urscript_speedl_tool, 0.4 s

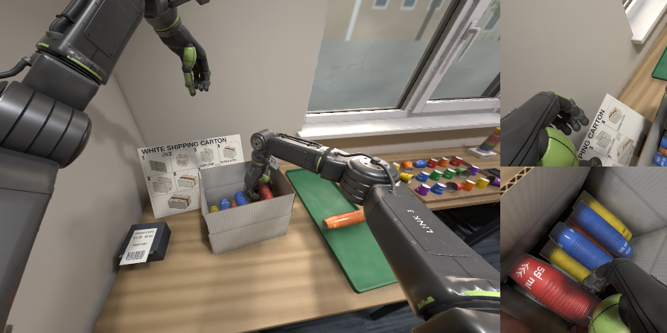R 56 485 457, 49 86 14, -82 51 -25, 41, tips 15 17 124, 20 73 125, 5 74 125, -13 73 121, -28 72 109. L -142 113 498, -1 100 -5, -28 -5 -96, 46, tips 15 -16 124, 21 -77 125, 4 -77 125, -13 -78 122, -27 -80 109. Base. Head -5 38. Camera 617, 0 62 79, 100 0 0

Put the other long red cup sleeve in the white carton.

speedl(in_tool([-0.001, 0.045, 0.074, 0.00, 0.00, 0.00]), a=5) # right
rq_move(185) # right
set_thumb([0.000, -0.003, 0.000]) # right
set_index([0.000, 0.000, 0.000]) # right
set_middle([0.000, 0.000, 0.000]) # right
set_ring([0.000, 0.000, 0.000]) # right
set_little([0.000, 0.000, 0.000]) # right
speedl(in_tool([0.000, 0.000, 0.000, 0.00, 0.00, 0.00]), a=5) # left
rq_move(133) # left
set_thumb([0.000, 0.000, 0.000]) # left
set_index([0.000, 0.000, 0.000]) # left
set_middle([0.000, 0.000, 0.000]) # left
set_ring([0.000, 0.000, 0.000]) # left
set_little([0.000, 0.000, 0.000]) # left
set_base([0.000, 0.000, 0.000])
set_head([0.00, 0.00])
